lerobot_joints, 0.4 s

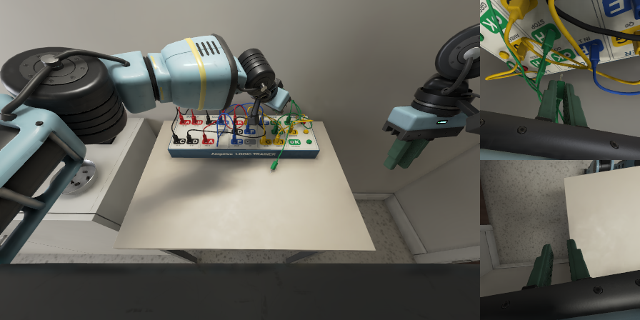R joints 150 62 -118 109 -67 98 -141, 416 -350 958, -29 -4 -96, -9 100 -1, 22. L joints 125 0 -104 63 -96 44 -152, 666 -121 914, 46 -43 -78, 68 73 0, 11. Torso joints 371. Base. Head 0 54. Camera 200 0 1263, 59 0 -81, 0 -100 0
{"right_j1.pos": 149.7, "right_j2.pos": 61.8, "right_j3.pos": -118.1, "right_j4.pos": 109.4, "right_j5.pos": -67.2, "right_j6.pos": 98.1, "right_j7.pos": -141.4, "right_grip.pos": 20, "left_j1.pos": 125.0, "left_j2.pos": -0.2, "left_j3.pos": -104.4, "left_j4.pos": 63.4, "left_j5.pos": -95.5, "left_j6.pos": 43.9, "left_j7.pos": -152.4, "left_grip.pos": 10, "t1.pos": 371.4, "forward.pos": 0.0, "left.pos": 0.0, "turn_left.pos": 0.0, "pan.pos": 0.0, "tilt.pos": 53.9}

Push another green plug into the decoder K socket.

{"right_j1.pos": 149.6, "right_j2.pos": 61.7, "right_j3.pos": -118.1, "right_j4.pos": 109.4, "right_j5.pos": -67.2, "right_j6.pos": 98.1, "right_j7.pos": -141.4, "right_grip.pos": 20, "left_j1.pos": 122.5, "left_j2.pos": 0.1, "left_j3.pos": -106.1, "left_j4.pos": 62.3, "left_j5.pos": -95.3, "left_j6.pos": 39.1, "left_j7.pos": -155.8, "left_grip.pos": 0, "t1.pos": 371.4, "forward.pos": 0.1, "left.pos": 0.0, "turn_left.pos": 0.0, "pan.pos": 0.0, "tilt.pos": 53.9}
